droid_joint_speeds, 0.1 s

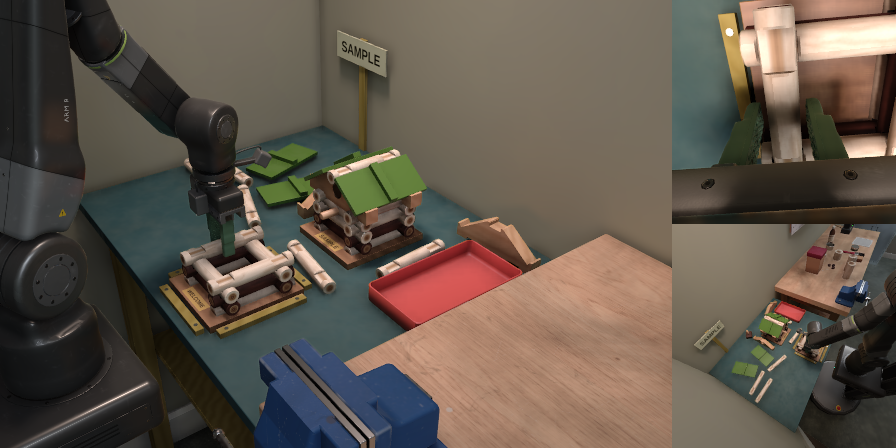R joints -21 25 116 0 39 24, 386 55 68, 0 0 -100, -6 -100 0, 35. Torso joints 447. Base. Camera -93 -884 743, 52 67 -52, 79 -62 -1

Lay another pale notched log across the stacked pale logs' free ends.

[0.00, 0.00, 0.00, 0.00, 0.00, 0.00, 0.58, 0.000, 0.000, 0.000, 0.00]
